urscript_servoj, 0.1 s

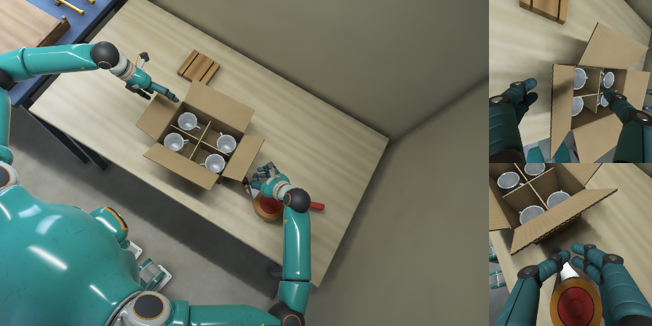R joints 66 72 -46 94 -76 59 -130, 561 -220 895, 23 57 -79, 93 -37 0, 1, tips 0 -9 145, 12 9 146, -12 9 146. L joints 72 70 -44 104 -90 66 -29, 554 186 940, 29 -44 -85, 17 -85 50, 101, tips 0 60 146, 12 -58 147, -12 -59 146. Torso joints 439. Base. Camera 214 -278 1991, 30 10 -95, 61 -79 11
servoj([1.1442, 1.2563, -0.7970, 1.6418, -1.3206, 1.0290, -2.2698]) # right
rq_move(254) # right
set_thumb([0.000, -0.009, 0.145]) # right
set_index([0.012, 0.009, 0.146]) # right
set_middle([-0.012, 0.009, 0.146]) # right
servoj([1.2519, 1.2289, -0.7652, 1.8193, -1.5789, 1.1561, -0.4991]) # left
rq_move(50) # left
set_thumb([0.000, 0.060, 0.146]) # left
set_index([0.012, -0.058, 0.147]) # left
set_middle([-0.012, -0.059, 0.146]) # left
set_torso([0.439])
set_base([0.000, 0.000, 0.0000])

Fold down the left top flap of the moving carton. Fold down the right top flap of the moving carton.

servoj([1.1282, 1.2214, -0.8249, 1.6743, -1.3823, 0.9791, -2.2196]) # right
rq_move(255) # right
set_thumb([0.000, -0.006, 0.145]) # right
set_index([0.012, 0.005, 0.146]) # right
set_middle([-0.012, 0.004, 0.146]) # right
servoj([1.2636, 1.1601, -0.7992, 1.7995, -1.6420, 1.1384, -0.4683]) # left
rq_move(49) # left
set_index([0.012, -0.059, 0.147]) # left
set_middle([-0.012, -0.059, 0.147]) # left
set_base([0.000, 0.000, 0.0002])
